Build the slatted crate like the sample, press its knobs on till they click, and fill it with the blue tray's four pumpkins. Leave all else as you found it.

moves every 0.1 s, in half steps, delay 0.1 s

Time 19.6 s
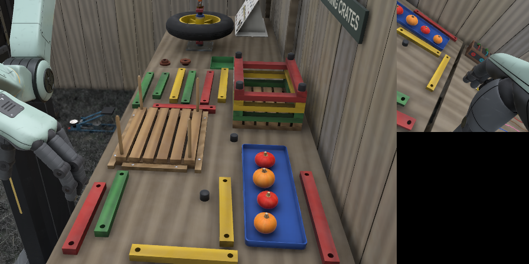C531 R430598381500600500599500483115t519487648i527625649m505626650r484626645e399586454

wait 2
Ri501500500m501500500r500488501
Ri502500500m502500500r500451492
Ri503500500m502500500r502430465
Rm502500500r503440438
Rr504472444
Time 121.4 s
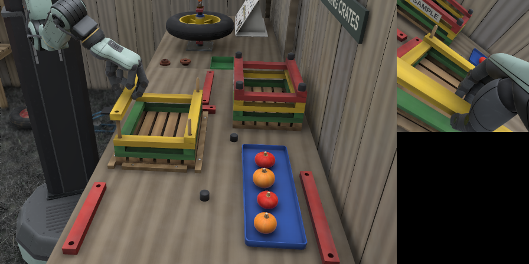C531 R447617502501600502600499491024t519533648i530576650m508577649r486552567e371592565

R500550500
R500560498
R500550500
R498532502
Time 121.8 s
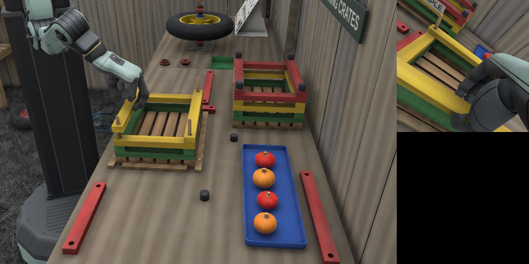C531 R447628502500600502600500491024t519533648i530576650m508577649r486551567e369593568

R498514502
R500502500500500500500
hold
hold
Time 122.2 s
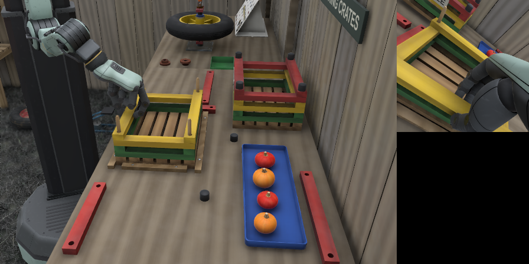C531 R447631502501600502600500491024t519533648i530576650m508577649r486551567e369593568

R500500500t502518495i499491497m499491497
R500502500t501506499i500497499m500497499
R500500500t500499500i500501500m500501500
R498496498
R494482487500498500500i500501500m500501500
R489466474t500500499i500501500m500501500
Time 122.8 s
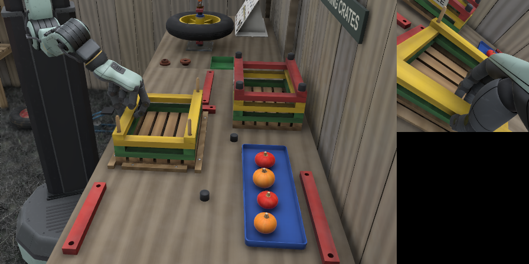C531 R446630502501600502600500491028t519531649i531578650m508579650r486551567e370593567

R483454463500496500500t500497500i500502500m500502500
R476448458t500494500i500507500m500506500r500499504
R474448458500496500500t500491501i500510500m500509500r500499506
R475454460500496502500t500490500i500511500m500511500r500499506
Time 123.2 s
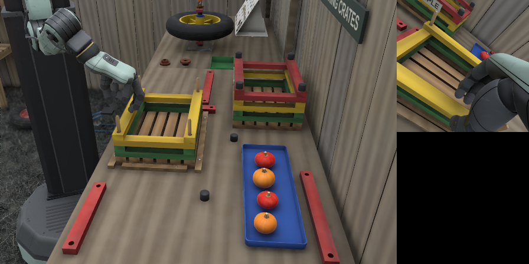C531 R443621495501600502600499493033t519529648i531581650m508581650r486551568e372592562

R480464469500496502500t500492500i500509500m500510500r500499507
R487476480r500499506
R493488491r500498505
Rr500499503
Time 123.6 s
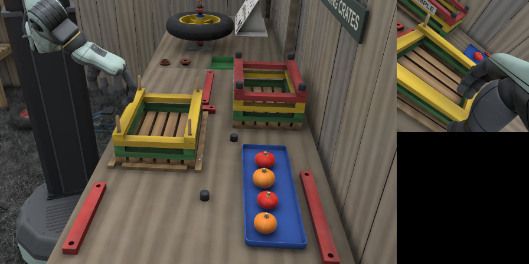C531 R438613488501600501600500496056t519519648i531593650m508594650r486549578e373590554

hold
hold
hold
B506500499
B517500496
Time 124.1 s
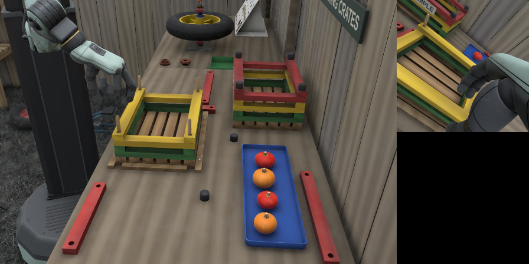C531 R438613487500600501600500496057t519518648i531594650m508594650r486548580e374590553

B530500492
B540500489
B547499488
B552499486
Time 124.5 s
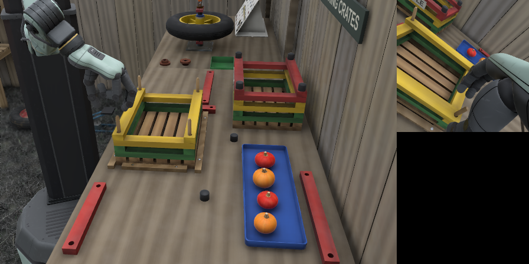C531 R440613472500600501600500494057t519518648i531594650m508594650r486548580e378590537

B555499487
B555499488
B551499489
B545500491
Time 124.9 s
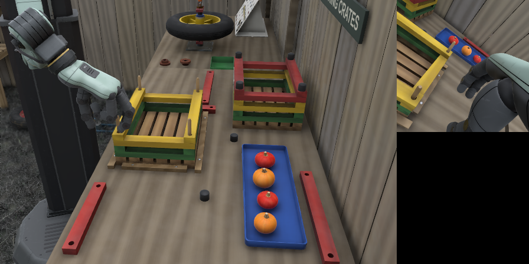C531 R442613446500600501599500489057t519518648i531594650m508594650r486548580e382590514

B536500493
B525500493
B513500496
hold
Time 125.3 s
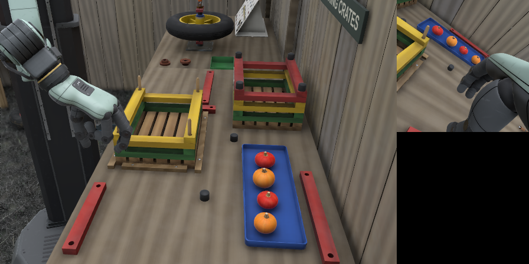C531 R443613431500600502599500488057t519518648i531594650m508594650r486548580e385590503

hold
hold
hold
hold
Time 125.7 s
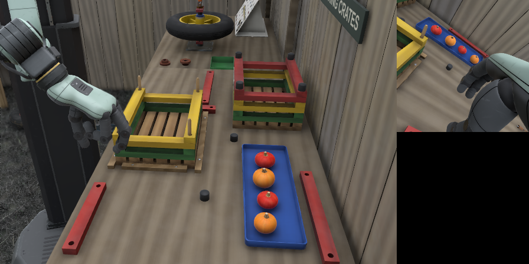C531 R443612431500600501599500487057t519518648i531594650m508594650r486548580e385590502

hold
hold
hold
R493518493
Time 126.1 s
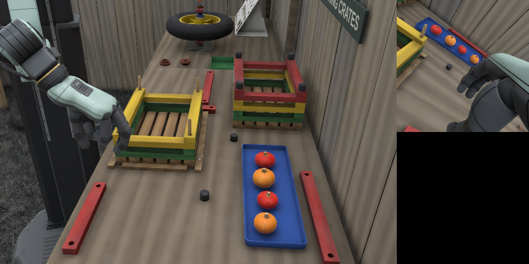C531 R443613430500600501599500487057t519518648i531594650m508594650r486548580e385590502

R487540480500498500500
R482556473
R478564471498496500500
R474570468
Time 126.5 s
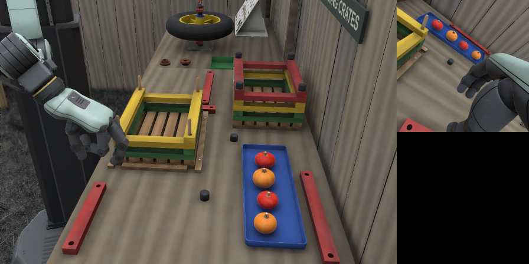C531 R440622426500600502599500489057t519518648i531594650m508594650r486548580e383590502

R476570468498496500500
R478564471
R480558473498498502500
R483544479498498502500
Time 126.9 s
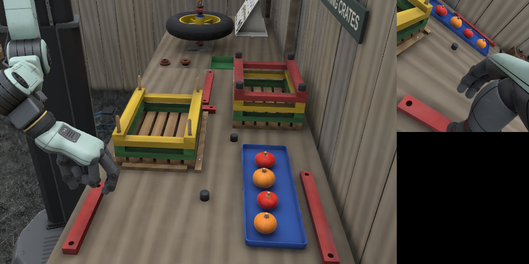C531 R435637419501600501600500491057t519518648i531594650m508594650r486548580e382589498

R490528486
R495512493
hold
hold
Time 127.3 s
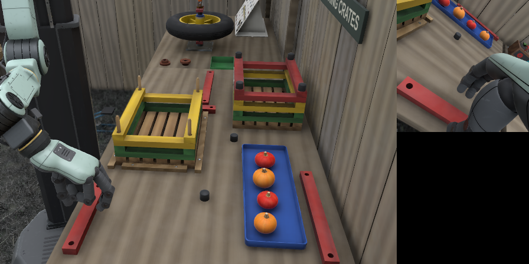C531 R433642416500600500600500492057t519518648i531594650m508594650r486548580e382588497

hold
R500520502t500502500i500498500m500498500
R497540504t500506500i500494500m500495500
R497544504t500509500i500491500m500491500
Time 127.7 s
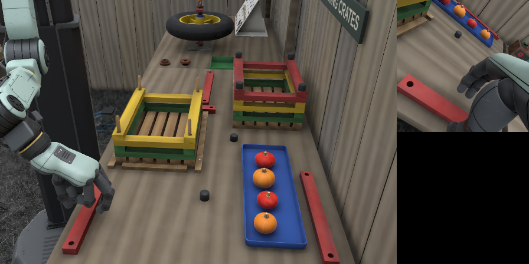C531 R433647417500600500600500492053t519520648i531592650m508592650r486548580e382588498

R500536500t500511500i500489500m500490500
R500520500t500510500i500489500m500489500
R500504500t500510500i500494500m500489500
Rt500508500i500494500m500495500
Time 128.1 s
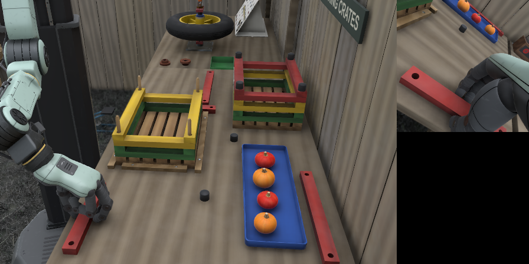C531 R433651417500600500600500492029t519531649i531579650m508579650r486548580e382588497

R502498502500502500500t500499500i500498500
R505486507500508500500t501512497i499492498m499494498r500500498
R509472511500514500500t503525491i498487495m499488494r500500496
R513462520500522500500t504532488i498484494m499485493
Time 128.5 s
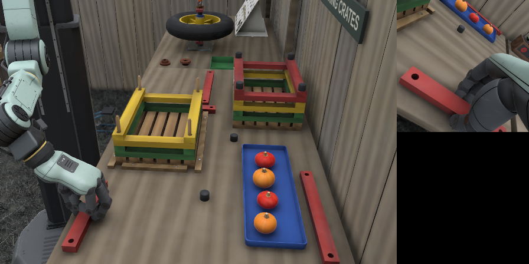C531 R433649418500600500599500488026t519533649i531577650m508578650r486548579e382589499

R516458527500526498500t504530489i498485495m499486494r500500496
R520456531500530500500t504532489i498482495m499484494r500500497
R524456534500534500500t504533488i497482494r500500497
R525458538500536500500t504532488i497482494r500501497
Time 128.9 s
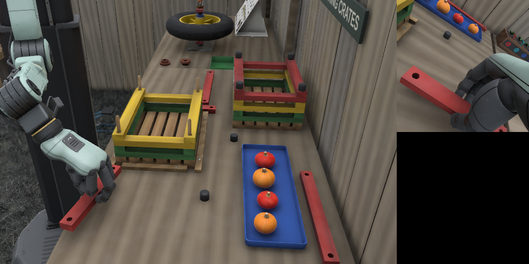C531 R438639425500600500593500464024t519534648i531576650m508577650r486549573e381592512

R527458540500538500500t503530490i498484495m499486494r500501497
R528458542500538500500t503527491i498485495m500487495r500501497
R530458545500536500500t503525492i498486496m500488495r500501497
R532458547500536500500t503524492i498487496
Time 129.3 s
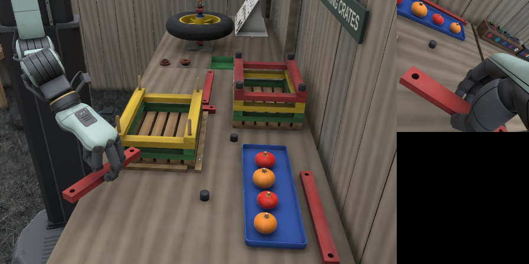C531 R444629434500600500579500439024t519534648i531577650m509577650r486550570e378594522

R532460547500538498500t502523493m499489496r500501498
R532462547500538498500t502522493i498488496r500502498
R531464549502536500500t502522494
R533466549502536500500t502521494m499490496
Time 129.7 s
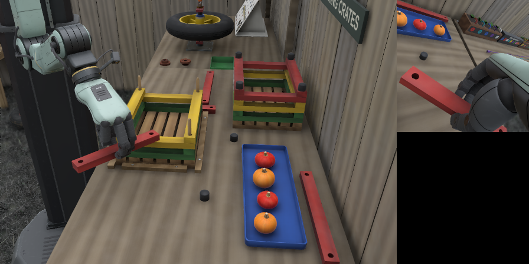C531 R451621445500600500559500419024t519533648i530577650m508577650r486552567e377594527

R534468547502538500500
R532470545500538500500
R530472543500536500500t502523493m500489496
R530478543502536500500t503524493
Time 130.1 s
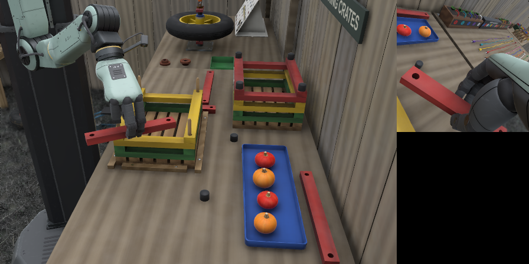C531 R458614455500600499533499406024t519533648i530576650m508577650r486552567e380594526

R529482540502538500500
R527486536502536500500
R524490532502532500500
R520494527502528500500
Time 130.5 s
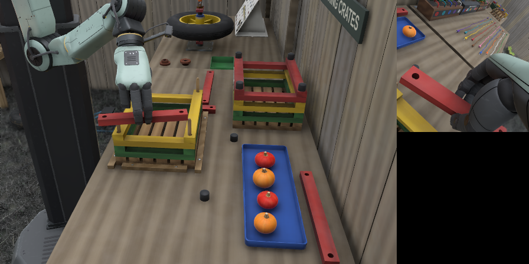C531 R464611463501600499506499400024t519533648i530576650m508577650r486552567e388593524

R517498523502524500500
R514500516502516500500
R509500509500510500500
R503500505
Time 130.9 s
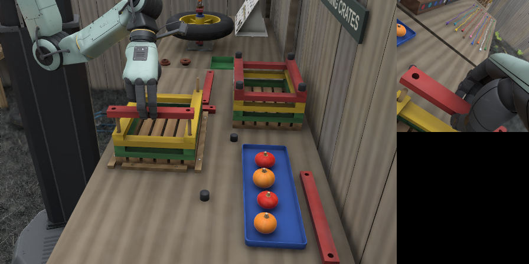C531 R467611467501600500493500400024t519533648i530576650m508577650r486552567e392592524

R500502502502500502500
hold
hold
R501504508
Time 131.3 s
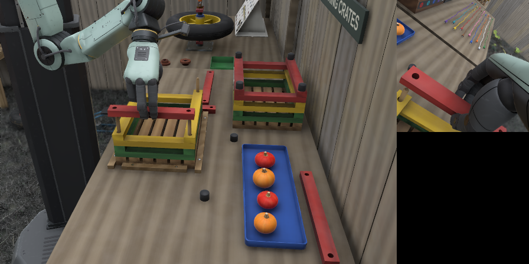C531 R467611467500600500492500400024t519533648i530576650m508577650r486552567e393592523

R502508516
R500508516
R501506510
R501508504
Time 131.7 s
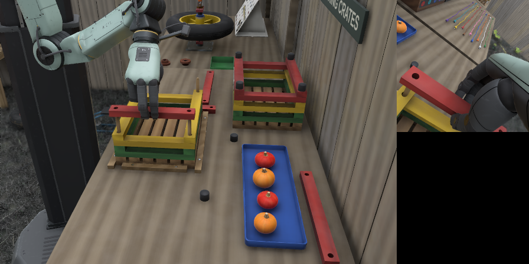C531 R467613470500600500492500400024t519533648i530576650m508577650r486552567e392592524

R500510500
R500512500
R500516500
R500520500
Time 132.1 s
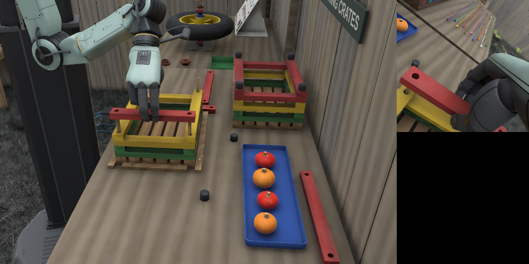C531 R468616470500600500492500400024t519533648i530576650m508577650r486552567e391593525

R498524500
R498534500
R500542500
R500534500
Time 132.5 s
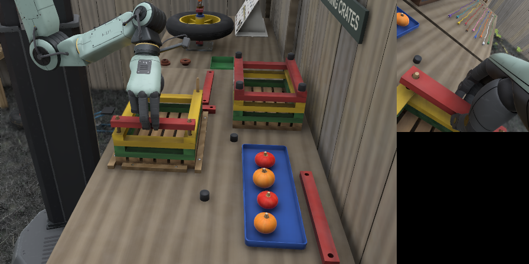C531 R467623470499600500492500400024t519533648i530576650m508577650r486552567e388593526

R500520500
R500508500
hold
hold
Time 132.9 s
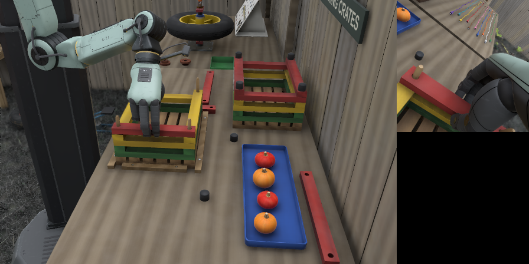C531 R468626470500600500492500400024t519533648i530576650m508577650r486552567e387593526

R500502500t501518495i499491497m499491496
Rt500506499i500497499m500497499
Rt500499500i500501500m500501500
R500496500
R500488500500494500500i500501500m500501500
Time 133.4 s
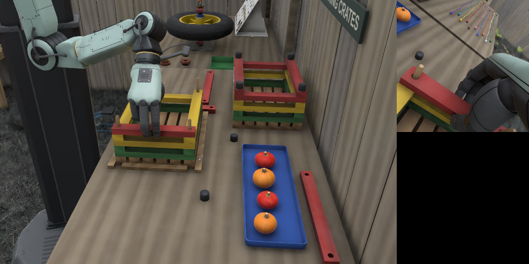C531 R468626470500600500492500400028t519531649i530578650m508578650r486552567e387593526

R500480500500486500500t500500499i500501500m500501500
R500476498500480500500t500498500i500503500m500503500
R502474498500474500500t500495500i500506500m500506500r500498504
R504476501500468500500t500496501r500498506
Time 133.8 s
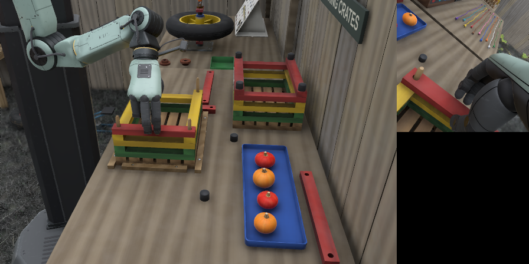C531 R468622470500600500504500400031t519530648i530580650m508580650r486552567e385593526

R505478505502466500500t501498500r500499506
R504482513504464501500r500499507
R503486521502462500500r500499506
R502486527502462500500r500498505
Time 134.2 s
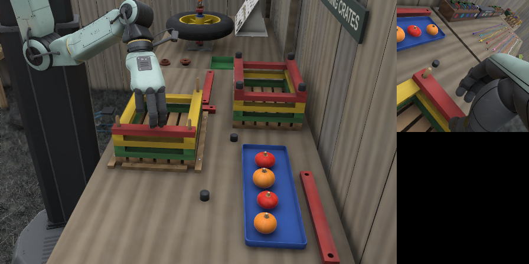C531 R469617472499600502531502405038t519527648i531585650m508584650r486550575e382594527

R503488533504464501500r500499503
R505490537504464501500
R504492543504464501500
R503494547504462501500
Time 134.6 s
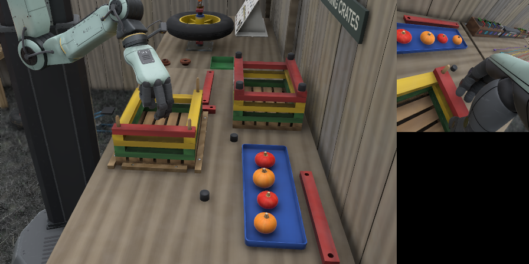C531 R470615479497600503556504417038t520527648i531585650m508585650r486548579e378594529

R503496549504462503500
R503498553504464503500
R504498555504464503500
R504500557504462503500
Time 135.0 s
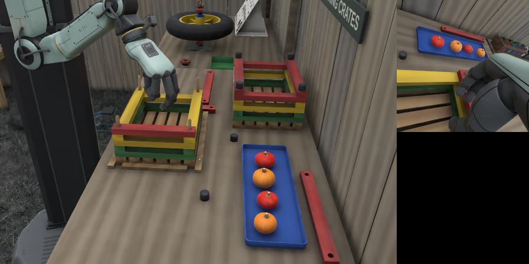C531 R470614489495600504575506434038t520527648i531585650m508585650r486548579e376594530

R504502559503462505500
R504504561503464505500
R506504561503464505500
R506506561503464505500
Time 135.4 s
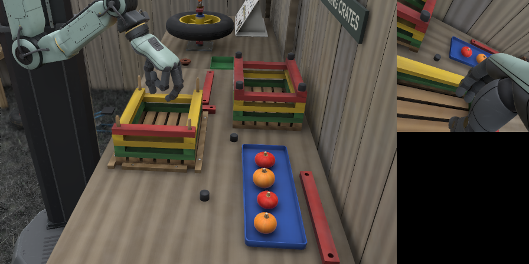C531 R471614504490599503592510461038t520527648i531585650m508585650r486548579e374594530

R506506561503464505500
R506508561503462505500
R506510561503462505500
R504512561503464505500
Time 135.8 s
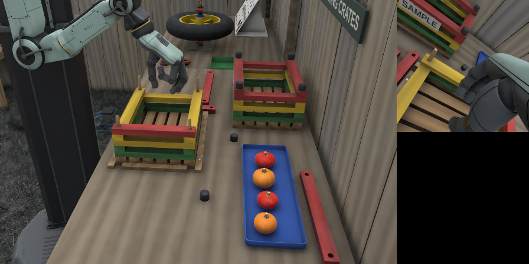C531 R472616518486599501598514489038t520527648i531585650m508585650r486548579e375594530

R504512561501464504500
R506512559501464504500
R508516558501462504500
R506518555501462504500
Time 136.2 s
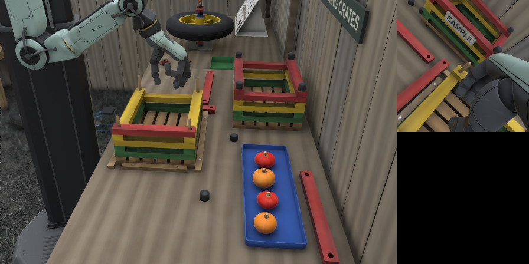C531 R473619531483598497597518517038t520527648i531585650m508585650r486548579e378594530

R505520553499464504500
R505520549499464504500
R506522545499464504500
R506526541499464504500
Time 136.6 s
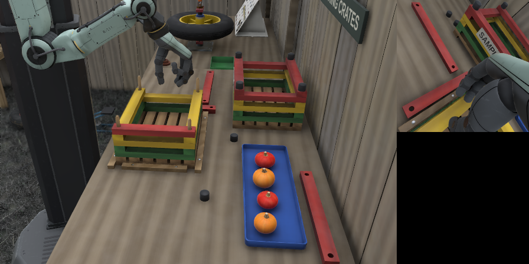C531 R475623542481598490587521544038t520527648i531585650m508585650r486548579e382594530

R507528539500464502500
R505532533500462502500
R504534527500462502500
R503534521500464502500
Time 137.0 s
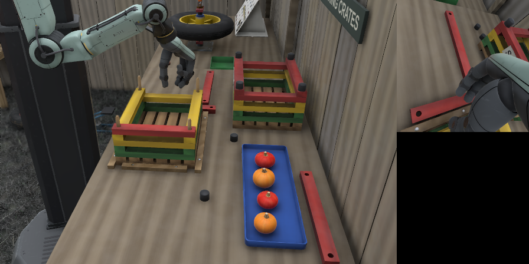C531 R476629549482597484573524564038t520527648i531585650m508585650r486548579e386593531

R502534514500464502500
R501534508500464500500
R501532504500466500500
R500530500500470500500
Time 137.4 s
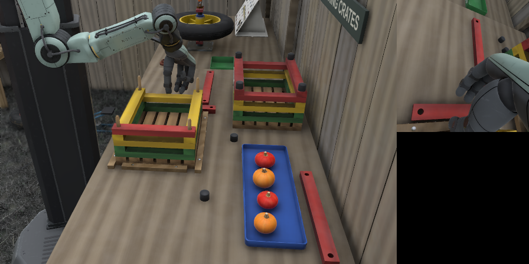C531 R477638553487597479549525583038t520527648i531585650m508585650r486548579e390593531

R500524498498474500500
R500518498500480500500
R500512498500488500500
R500504498500494500500
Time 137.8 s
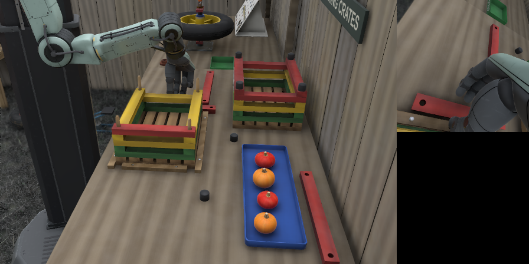C531 R477643552491597476533526591038t520527648i531585650m508585650r486548579e392592531

hold
hold
hold
R500508500
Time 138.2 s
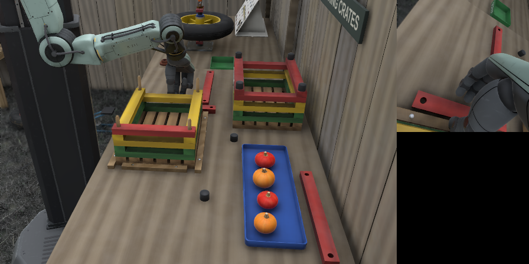C531 R477643552491597476532526591038t520527648i531585650m508585650r486548579e392592531

R498518500
R498528500
R500532500
R500526500
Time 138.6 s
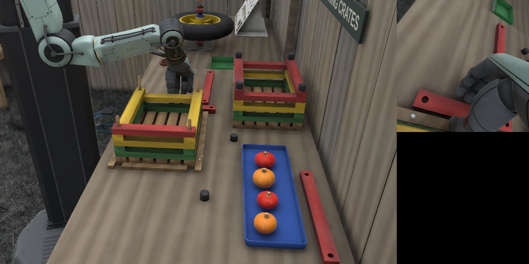C531 R477649552491597476532526591038t520527648i531585650m508585650r486548579e392593531

R500516502
R500506512
R499504520
R500504526
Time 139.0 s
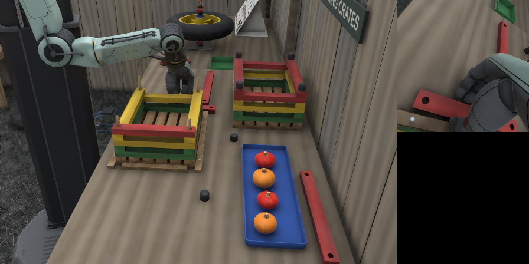C531 R477650554491597476532526591037t520527648i530582649m508584650r486548579e392593532

R502504529i501504501
R502504529i501505501m500502500
R503500525i501506501
R500490514i501507501m500503500
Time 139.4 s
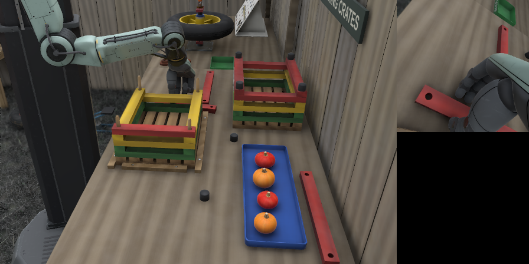C531 R478650559491597476532526591037t520527648i530581649m508584649r486548579e393592532

R500480500i501506501m500501500
R499482496i500501500
Ri500498500m500499500
hold
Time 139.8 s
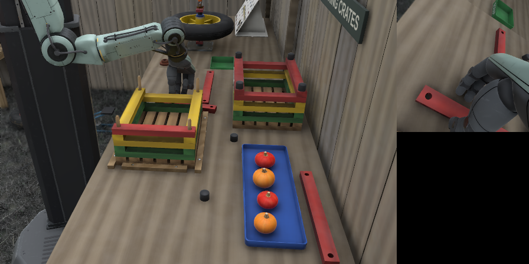C531 R477647560491597476532526591040t520527648i531587650m508586650r486548579e393592533

hold
R505488493513496496500t500498500i500502499m500503500
R508478485527490492500t500497500
R509478481532490490500i500502500
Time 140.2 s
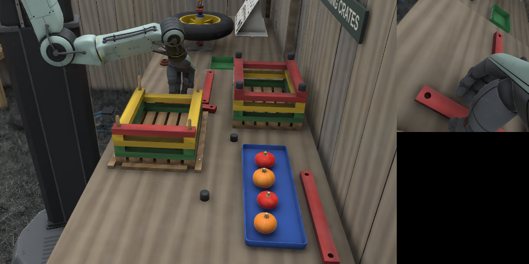C531 R478645559495599485529515594042t519526648i531587649m508587650r486548579e392592531

R506482483530492490500
R503490490519496495500
R502498498
hold
